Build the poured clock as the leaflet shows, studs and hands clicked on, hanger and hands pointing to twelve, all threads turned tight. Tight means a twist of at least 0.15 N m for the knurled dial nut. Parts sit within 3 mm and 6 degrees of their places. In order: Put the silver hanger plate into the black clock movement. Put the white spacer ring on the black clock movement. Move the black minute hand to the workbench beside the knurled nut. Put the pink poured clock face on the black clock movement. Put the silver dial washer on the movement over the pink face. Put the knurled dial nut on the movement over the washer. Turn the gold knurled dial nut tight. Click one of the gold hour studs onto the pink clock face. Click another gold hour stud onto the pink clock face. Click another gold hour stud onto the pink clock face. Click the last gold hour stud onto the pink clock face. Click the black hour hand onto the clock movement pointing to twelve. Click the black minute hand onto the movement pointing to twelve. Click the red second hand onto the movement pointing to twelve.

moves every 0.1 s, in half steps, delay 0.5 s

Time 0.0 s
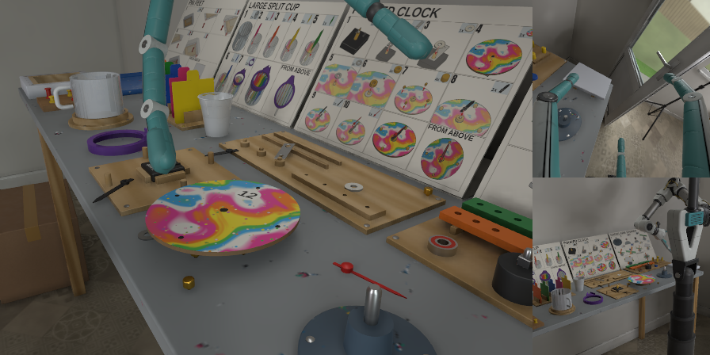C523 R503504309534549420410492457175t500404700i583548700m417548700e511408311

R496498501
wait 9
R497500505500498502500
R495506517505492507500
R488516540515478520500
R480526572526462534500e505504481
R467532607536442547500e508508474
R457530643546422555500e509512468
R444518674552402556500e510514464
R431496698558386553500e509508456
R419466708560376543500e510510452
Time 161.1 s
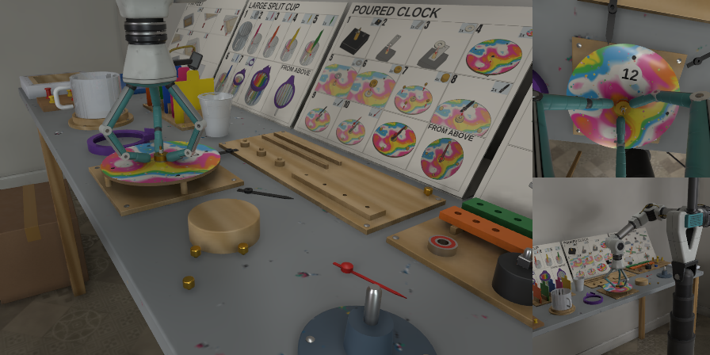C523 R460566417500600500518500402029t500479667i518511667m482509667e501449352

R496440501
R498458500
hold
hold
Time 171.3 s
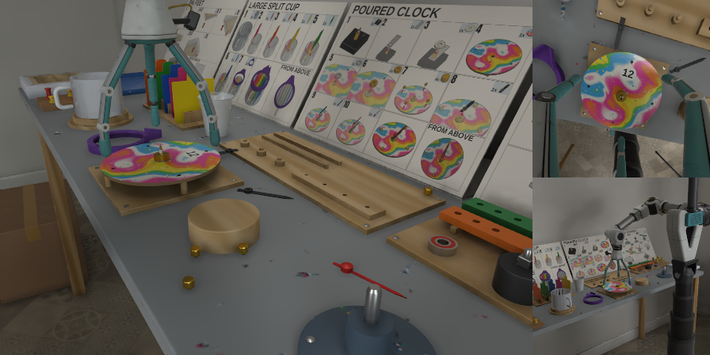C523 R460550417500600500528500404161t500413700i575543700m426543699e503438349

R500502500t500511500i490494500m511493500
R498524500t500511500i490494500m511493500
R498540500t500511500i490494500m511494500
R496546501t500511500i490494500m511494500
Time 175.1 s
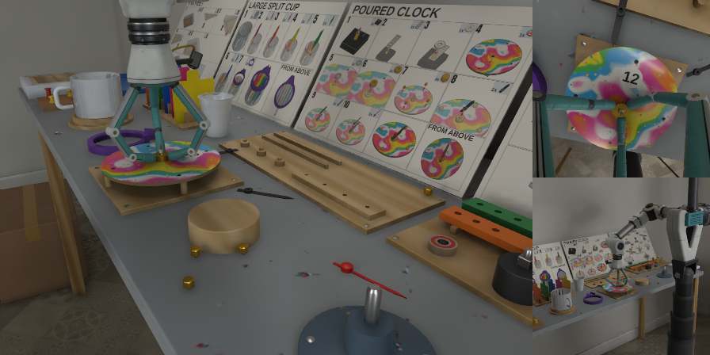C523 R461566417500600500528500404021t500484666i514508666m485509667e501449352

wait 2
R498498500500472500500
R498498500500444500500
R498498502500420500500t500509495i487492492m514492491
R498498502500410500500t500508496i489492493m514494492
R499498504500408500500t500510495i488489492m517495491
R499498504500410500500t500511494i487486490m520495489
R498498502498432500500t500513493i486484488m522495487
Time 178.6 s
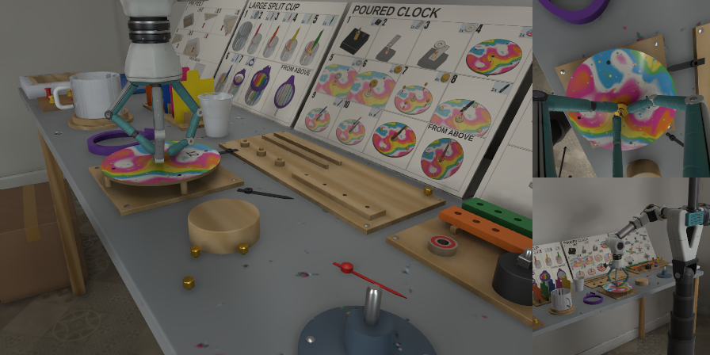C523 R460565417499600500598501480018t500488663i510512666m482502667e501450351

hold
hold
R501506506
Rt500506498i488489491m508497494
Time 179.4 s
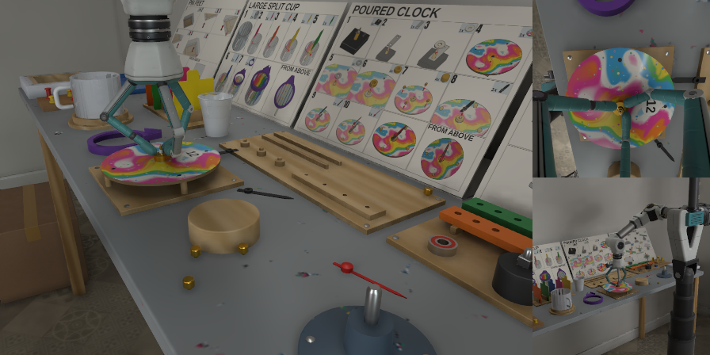C523 R460565417499600500600501500010t500489664i507492656m509508652e501450351

Rt500496500i502506501m492503503
Rt500495501i503506501m492503502
Rt500495502i503504501m490503503
Rt500496502i502504501m490502504
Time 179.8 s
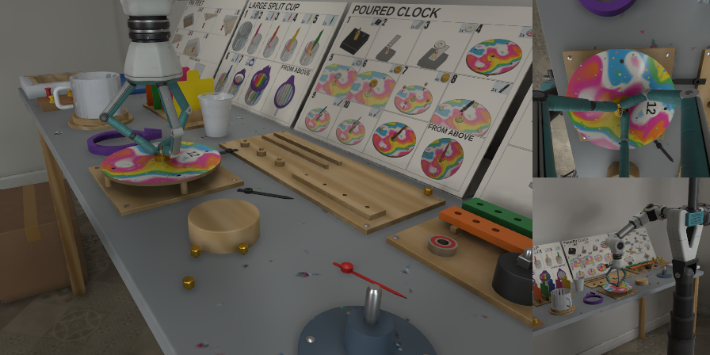C523 R461565418500600500600500501015t500486664i516501665m493508662e501449351

Rm496500502
Rt500499501m501499500
Rt500499501
hold
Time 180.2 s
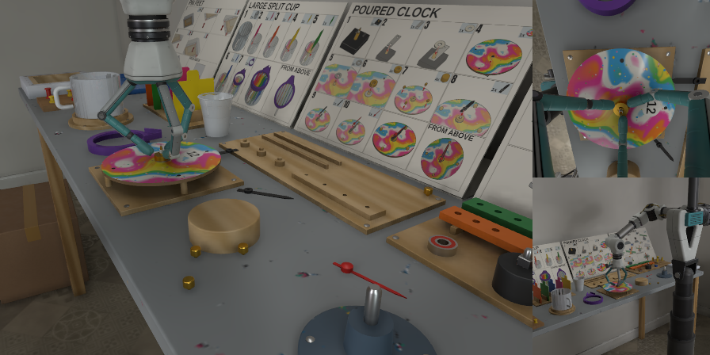C523 R461565417500600500600500500030t500479666i519509667m482512666e502449351

R498500500t500502500i498499500m502499500
R498502500t500508500i493497500m507496500
R498506502t500512500i490495500m510494500
Rt500502499i498499499m502499499
Rt500506495i493496495m508495494
Rt500512491i486491490m516491489
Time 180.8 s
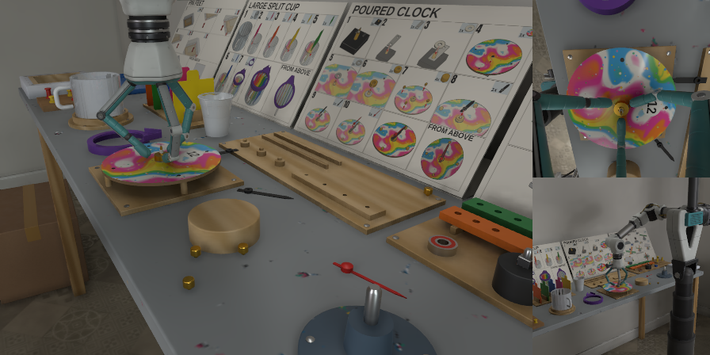C523 R461565417500600500600500500033t500477667i520511667m480512667e502449351

Rt500516490i482489489m519489488
R498500500
Rt500512495i482489489
Rt500511495i481489488m519488488
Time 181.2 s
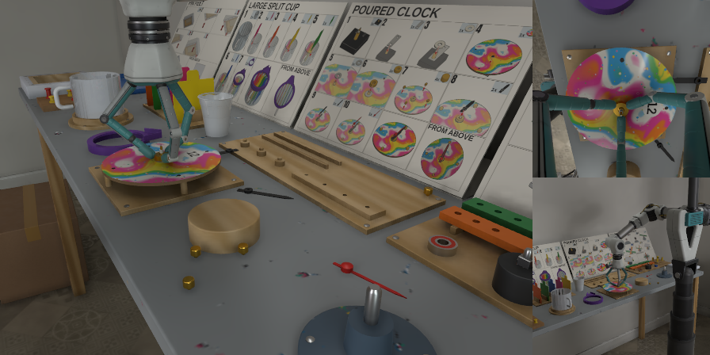C523 R461565417500600500600500500022t500483667i514508667m485509667e502450351

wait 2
R498502500500470500500
R498502502500438500500
R498502502500412500500
R496502501500400500500t500511496m522491487
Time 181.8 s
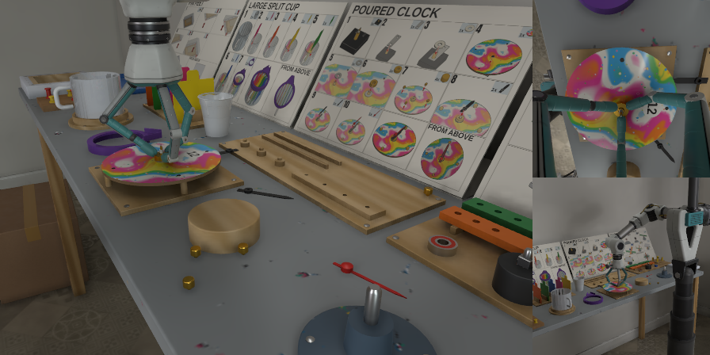C523 R461566417500600500600500500018t500487663i513508666m486509666e502450351

R496502499500396498500
R497502496500394498500i487485488m525495487
R498504498500394500500
R500504498500394500500t500511496i487484488m526495485
R498504498500394500500e500502500
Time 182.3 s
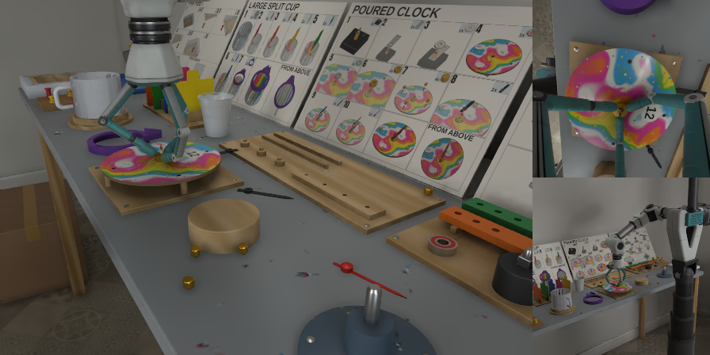C523 R461565417500600500596500529018t500486663i510510666m482505667e502451351

R498504498500392500500
R496504501500392500500t500510497i482487487
R496504501500398500500
R496504501500424500500
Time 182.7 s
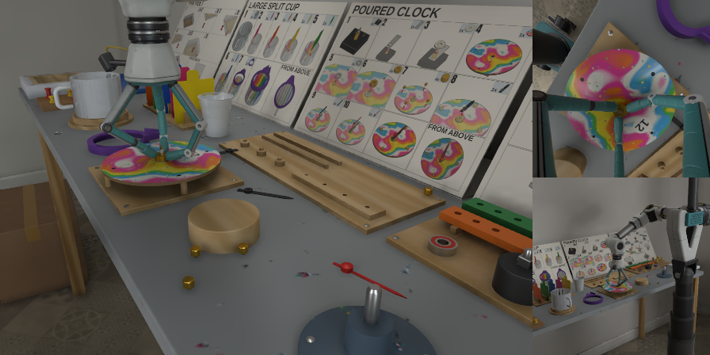C523 R460565417500600500567500574018t500486664i511510666m483506667e502451351

hold
hold
Ri481487486m522493486
hold
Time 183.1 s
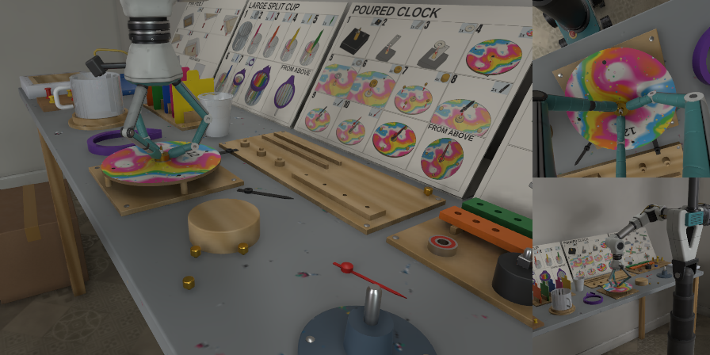C523 R460565417500600500525500597018t500486664i513508666m486508666e502451351

hold
R498502500t500507499i485490490m517494490
R498498500t500502499i495496497m506498497
Rt500499500i500500501m500500501
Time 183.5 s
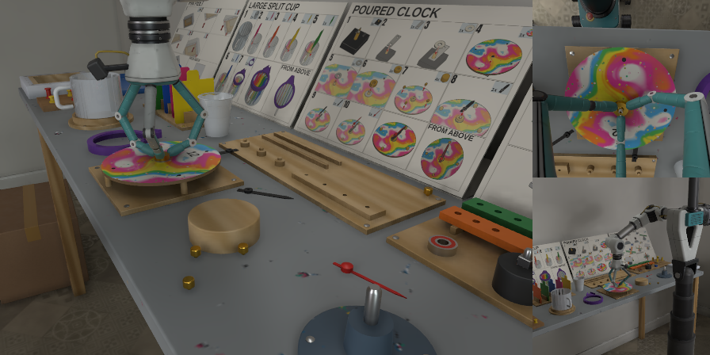C523 R460565417500600500493500600018t500486664i513508666m486508666e502451351

R500498500i501501500m499501500
Rt500498500i502501500m498501500
Rt500497500i502501499m498501499
Rt500493501i506504500m495503500
Rt500487502i511506500m491506500
Rt500490503i509505501m492505501
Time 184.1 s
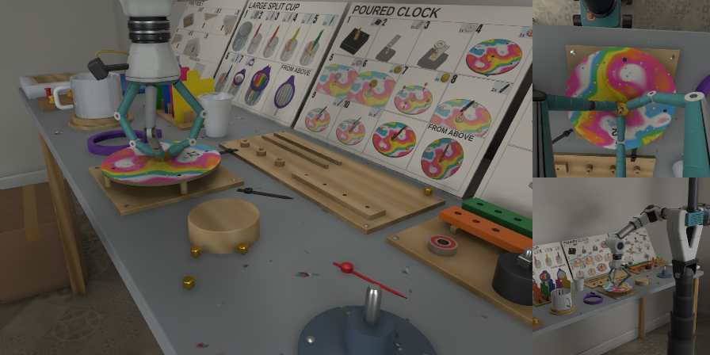C523 R460565417500600500492500600018t500486664i513508667m486508667e502451351

hold
Rt500498501
Rt500499501
hold
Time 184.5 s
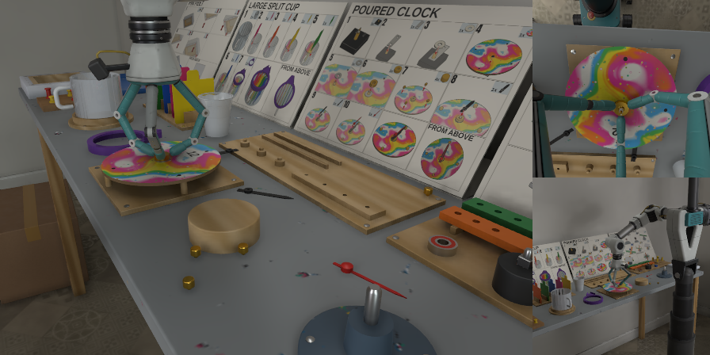C523 R461565417500600500492500600030t500480664i519511667m481511667e502451351

hold
R498500500
R498504500
R498506500
R498508500
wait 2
R498498500
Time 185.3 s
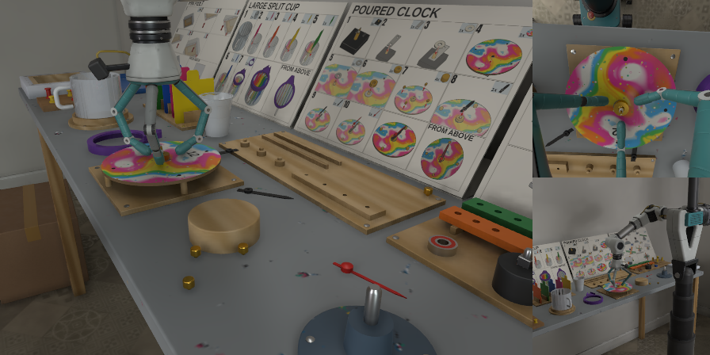C523 R461565417500600500492500600047t500471668i526515667m475515667e502451350

hold
hold
hold
hold
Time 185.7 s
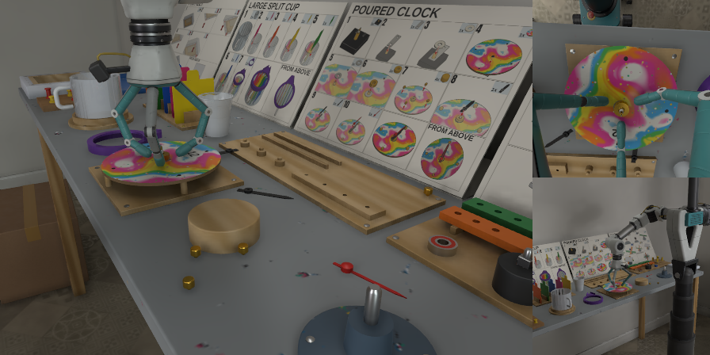C523 R461566417500600500492500600046t500471667i526515667m475515667e502452351

hold
R496498501500496500500
R496498501500494500500
R496498501500492500500
R496500501500492500500
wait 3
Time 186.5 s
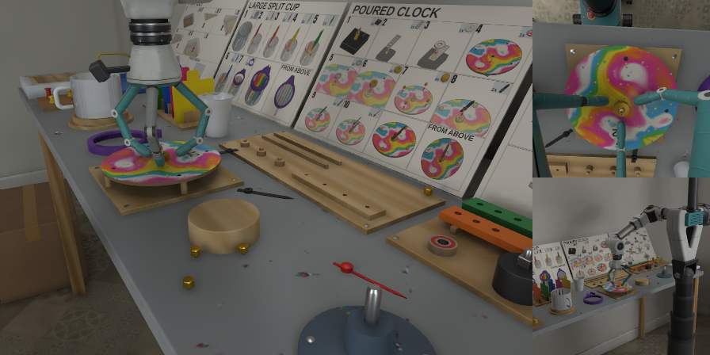C523 R461566417500600500491500600046t500471667i526515667m475515667e502452351

hold
hold
R498502500
hold
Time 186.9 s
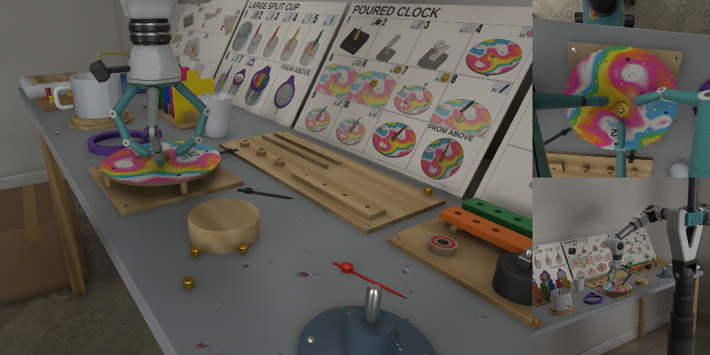C523 R461566417500600500487500599046t500471668i526515667m475515667e502452351

hold
R498502500500498500500
R498502502500494500500
R498502502500492500500
R498502502502490500500t500499501
hold
R500502500
R500502500
hold
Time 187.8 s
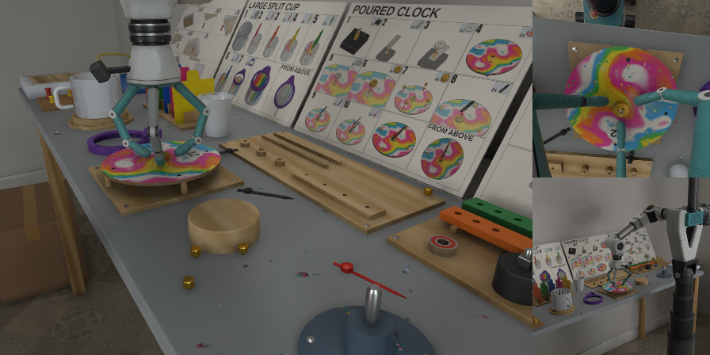C523 R461566417500600499486501599046t500471667i526515667m475515667e502452351

hold
R500496500
R500488500
R500474500500508500500
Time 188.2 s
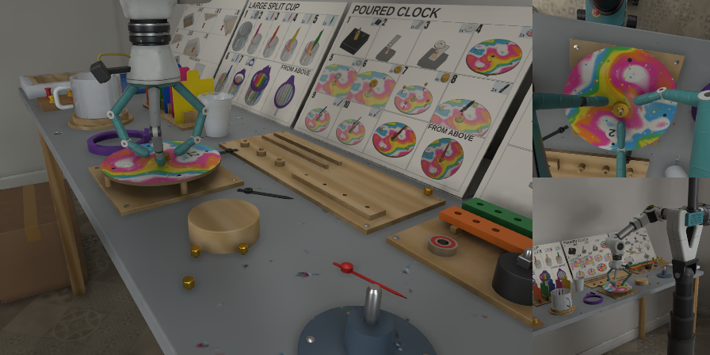C523 R460566417500600500482500598046t500471667i526515667m475515667e502452351

R498456500500516500500
R496438501500522500500
R496428501500524500500
R496432501500518500500
R498442500t500501499
R498464500
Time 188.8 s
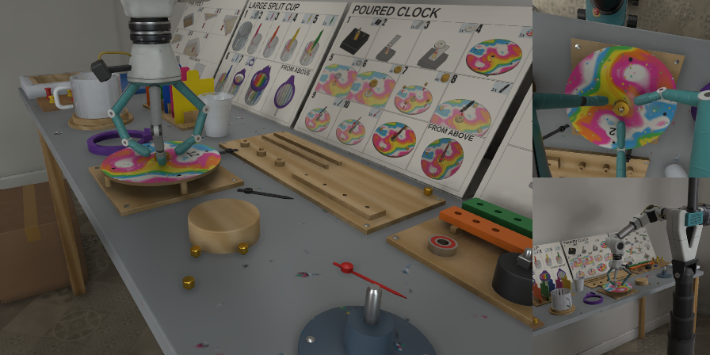C523 R461564417500600500484500599047t500470668i526515667m475515667e502450350

hold
hold
hold
hold
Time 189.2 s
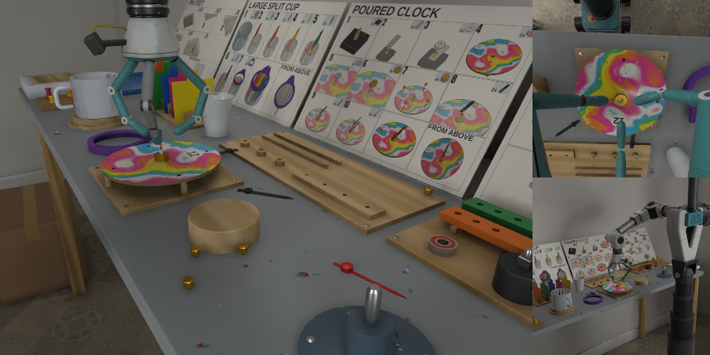C523 R461554417500600501495499600047t500470668i526515667m475515667e504444348

Rt500499501
Rt500487510i510505509m490506509
Rt500457521i535520521m464521521
Rt500427517i555532518m445532518
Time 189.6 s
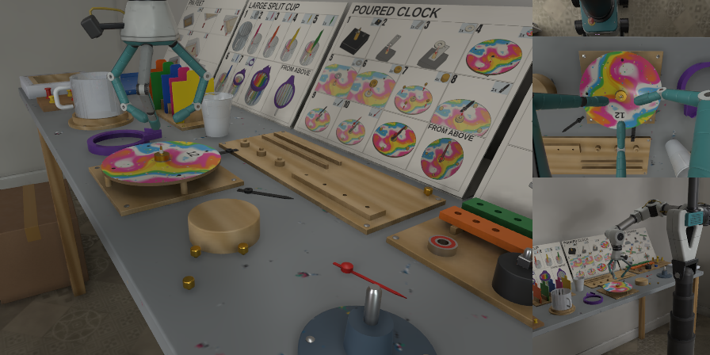C523 R461551417500600500496500600046t500471667i526515667m475515667e504443348

Rt500429503i560535504m440535504
Rt500459495
Rt500482494i523513493m477513493
hold
hold
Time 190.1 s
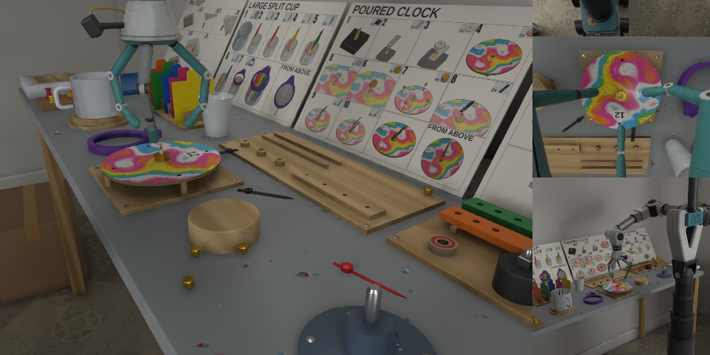C523 R461551417500600500496500600138t500420690i563536689m436537689e504443348

R498508500t500504502i496498502m504498502
R498518500t500510505i490495506m509495506
R498526500t500513508i489494508m511494508
R496530501t500503501i496498502m504498502
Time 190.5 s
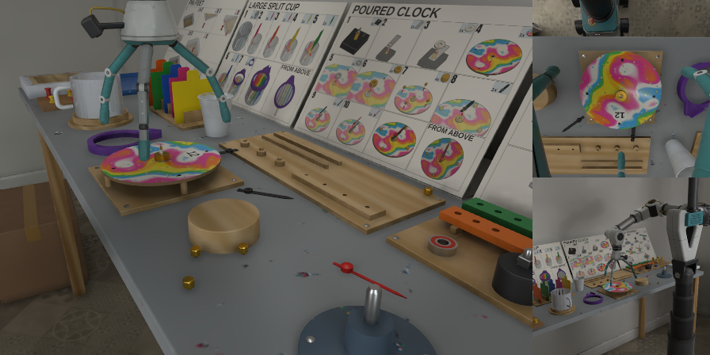C523 R461551417500600500496500600175t500377683i605561683m395561683e504443348

R496530501t500513505i483490508m517490508
R496528501t500502501i500499501m501499501
R498526500t500510505i491494505m510494505
R498526498t500517505i481489506m520489506
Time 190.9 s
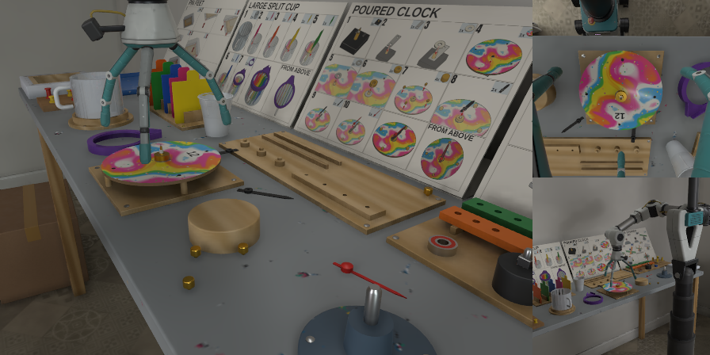C523 R461553417500600500496500600175t500386689i599557688m401557688e504444348

R498524498t500497499i503502499m496502499
R498522498t500497502i505503501m494503501
R498522498t500489499i513508497m486508497
R498518502t500495498i506504497m494504497
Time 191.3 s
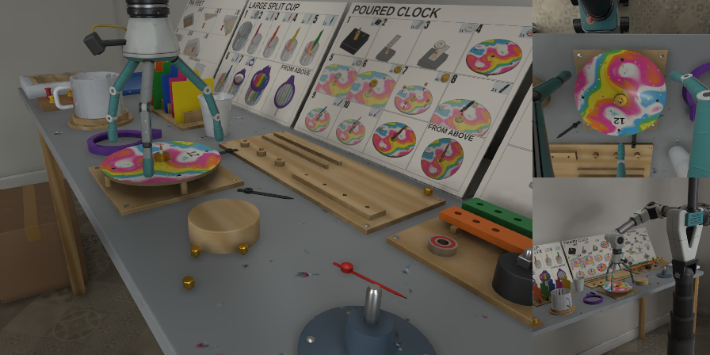C523 R461558417500600500496500600175t500394692i591552693m409552693e503447349

hold
Ri502501498m499501498
hold
hold
